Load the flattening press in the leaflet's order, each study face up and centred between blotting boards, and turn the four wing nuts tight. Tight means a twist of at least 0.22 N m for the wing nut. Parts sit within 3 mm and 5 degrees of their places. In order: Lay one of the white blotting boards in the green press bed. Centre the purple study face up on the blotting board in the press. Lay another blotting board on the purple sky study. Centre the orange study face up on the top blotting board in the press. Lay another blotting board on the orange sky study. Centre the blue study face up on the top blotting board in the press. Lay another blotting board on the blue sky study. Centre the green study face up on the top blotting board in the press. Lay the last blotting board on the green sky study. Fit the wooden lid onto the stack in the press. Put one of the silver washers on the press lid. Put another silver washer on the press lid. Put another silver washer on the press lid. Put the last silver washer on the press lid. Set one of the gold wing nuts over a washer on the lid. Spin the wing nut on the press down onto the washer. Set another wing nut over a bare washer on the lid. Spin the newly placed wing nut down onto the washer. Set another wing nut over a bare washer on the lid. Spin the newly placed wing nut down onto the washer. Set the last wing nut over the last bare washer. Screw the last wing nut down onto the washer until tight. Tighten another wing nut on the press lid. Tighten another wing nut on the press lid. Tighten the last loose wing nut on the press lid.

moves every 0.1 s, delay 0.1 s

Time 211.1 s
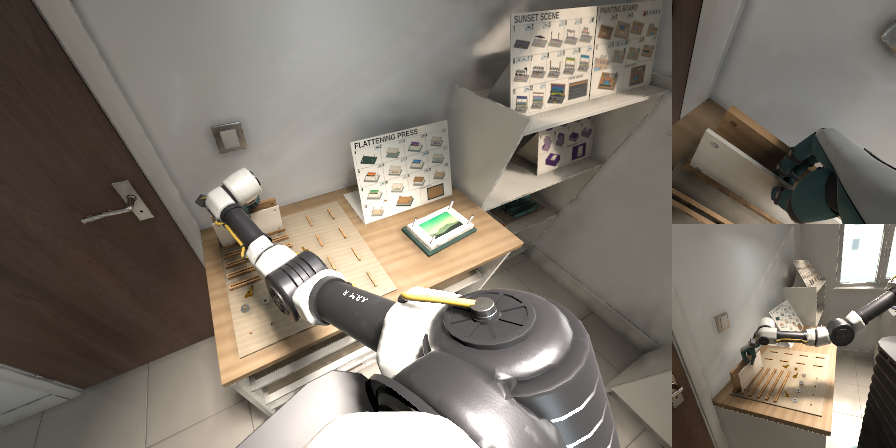C547 R435649400500600500459500591000t515541624i524554625m506554625r490540562l479540556e489604311 E460546

R500477498r500500497l500500498
R500477499
R500481499r500501497l500501498
R500489499
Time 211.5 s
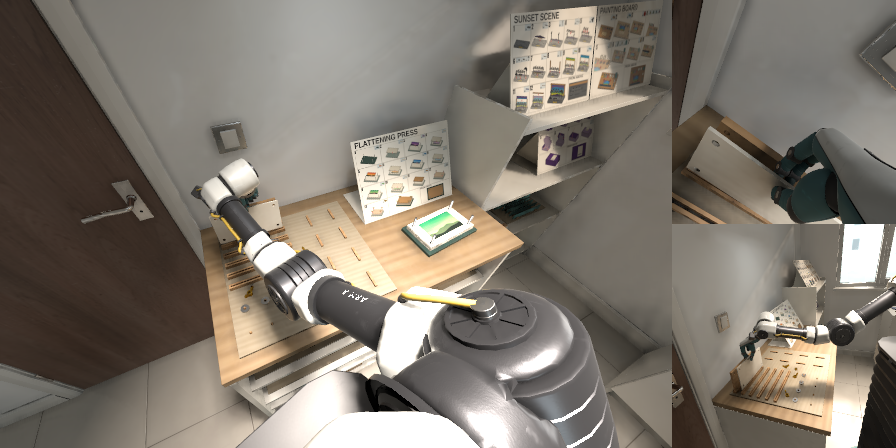C547 R435641400500600500459500591000t515541624i524554625m506554625r490540559l479540553e489603311 E460546

hold
R500498498t504528486m499485492r499501499l500501499
hold
B499500499
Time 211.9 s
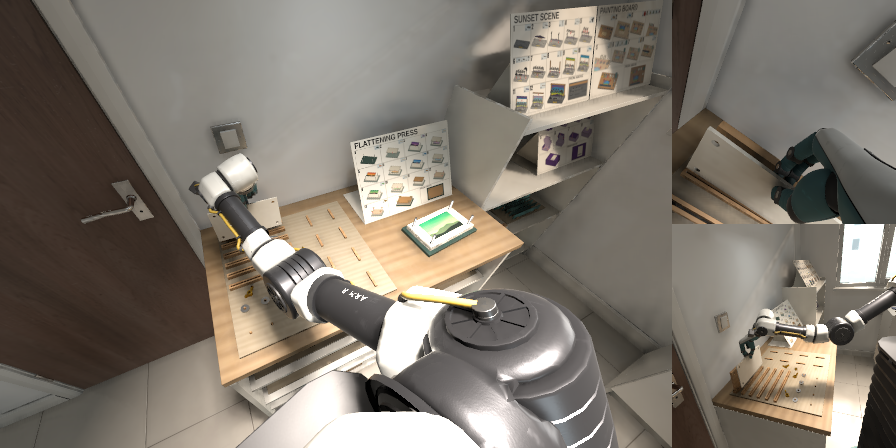C547 R435639400500600500459500591000t515541624i524554625m507554625r490541557l478541552e488602311 E460546

Rr500502499 B493498490
B481495474
B469492456
B459490442
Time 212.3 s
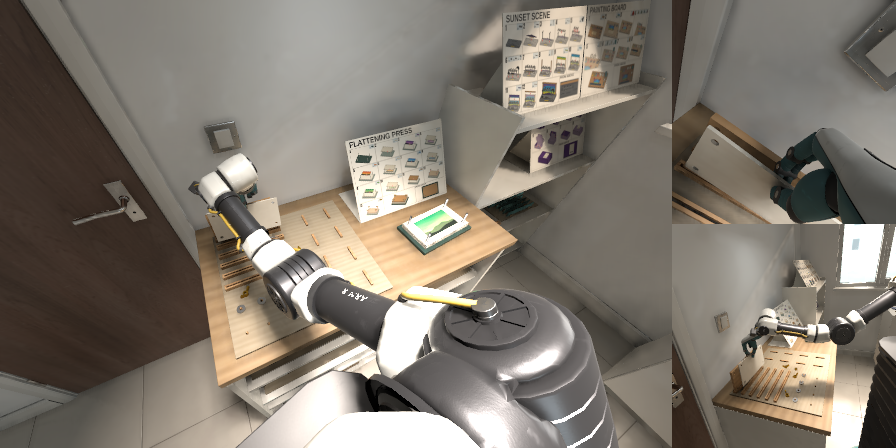C547 R436640399500600500459500591000t516541624i524554625m509553625r490543556l478542551e491603310 E460546

B455489437
B456489439
B463490448
B475493464
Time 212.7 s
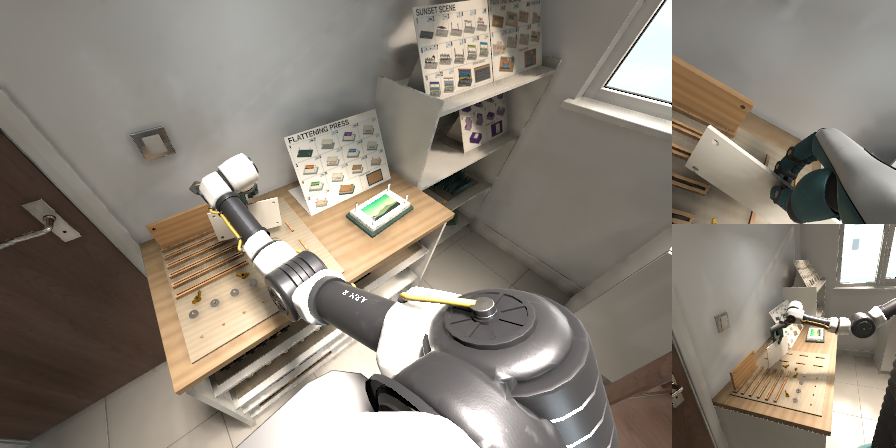C547 R435638399499600500459499591000t516541624i524554625m509553625r490543556l478542551e487603311 E460546

B488497482
hold
hold
hold
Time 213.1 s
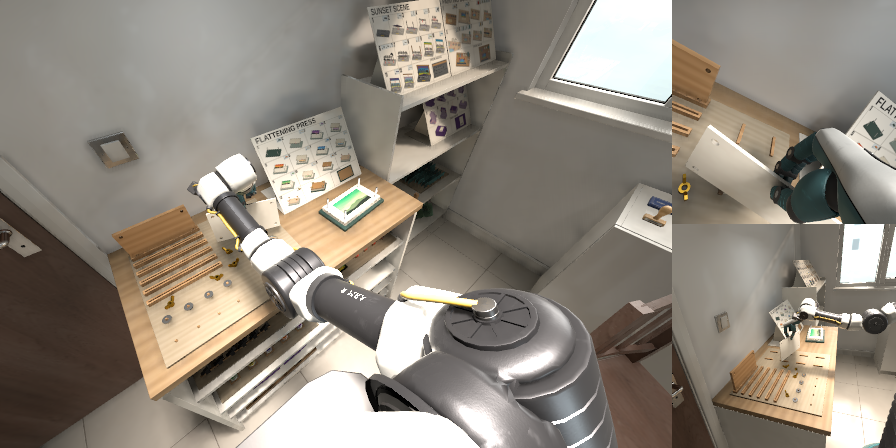C547 R433638400499600500459499591000t516541624i524554625m509553625r490543556l478542551e486602313 E460546

R504497499500501500500m496485491
hold
hold
hold
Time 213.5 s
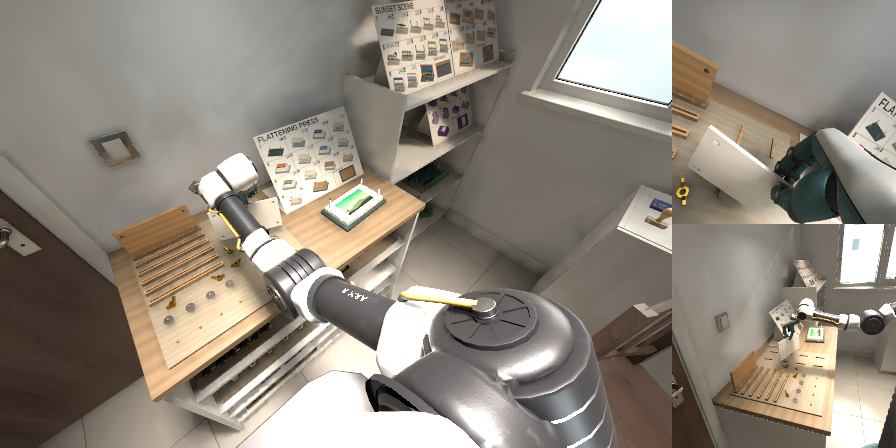C547 R435639400500600500459500591000t516541624i524554625m507553625r490543556l478542551e489602311 E460546

hold
hold
hold
R507497499498506499500
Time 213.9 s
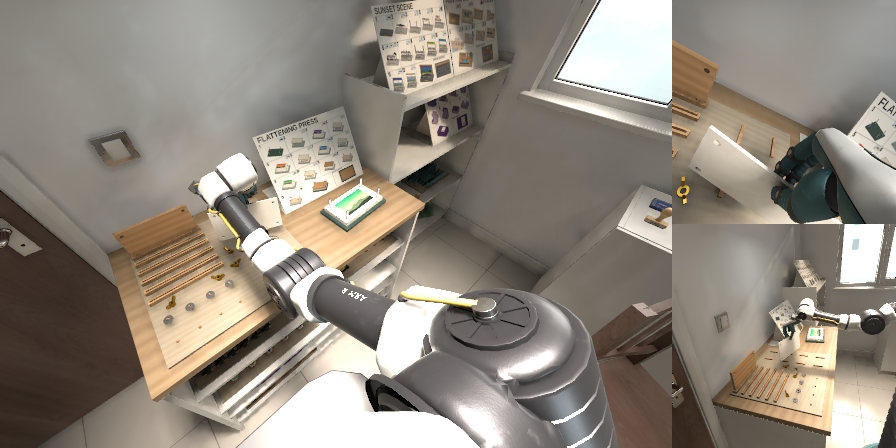C547 R435639400500600500459500591000t515541624i524554625m505553625r490543556l478542551e488602311 E460546

R516498500494513499500
R528497503489523498500
R538497505485531498500
R546495506483537498500
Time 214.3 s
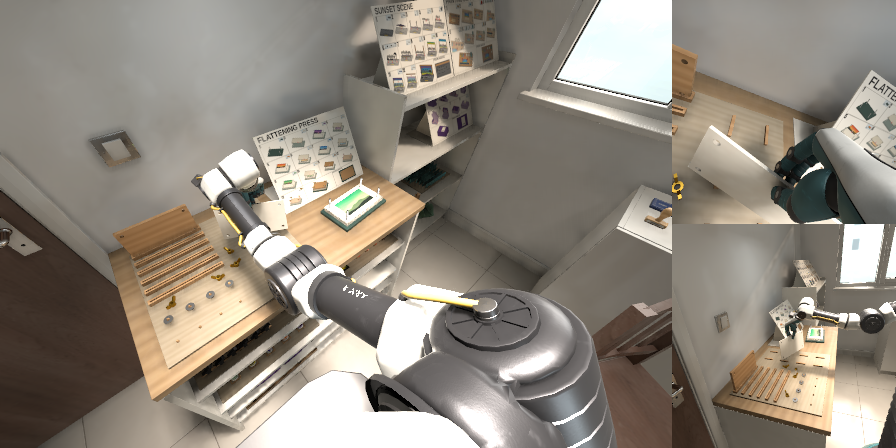C547 R439639400500600494471506596000t515541624i524554625m505553625r490543556l478542551e489601314 E460546

R551495506482540500500
R553495506481541503500
R554497505480541507500
R554498505480540511500
